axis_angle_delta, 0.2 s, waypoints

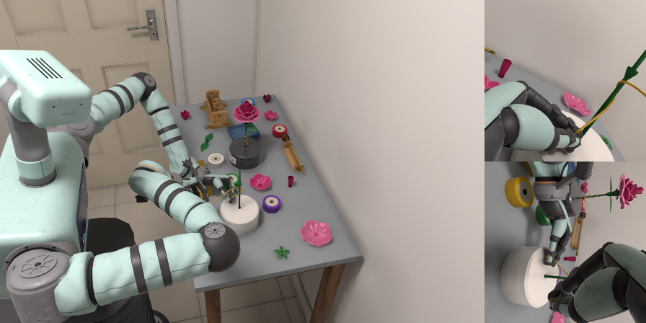R 391 77 951, 46 -31 -83, 57 82 0, 0, tips 11 36 104, 17 40 105, 3 39 105. L 486 149 877, 18 -97 -19, -98 -18 0, 0, tips 12 -38 105, 18 -42 106, 4 -37 105. Base. Camera 329 -649 1754, 17 73 -67, 97 -22 1

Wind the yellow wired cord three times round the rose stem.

right position: 1.7 -4.1 -1.0; rotation: -0.32 0.23 -0.92 1.0; thumb: 0.3 0.8 -0.3; index: -0.1 -0.7 -0.3; middle: 0.0 -0.2 -0.1
left position: 0.0 0.0 0.0; rotation: 0.36 -0.01 -0.93 0.6; thumb: 0.2 -1.2 -0.4; index: -0.1 1.0 -0.3; middle: 0.0 0.3 -0.2
base: 0.0 0.0 0.0
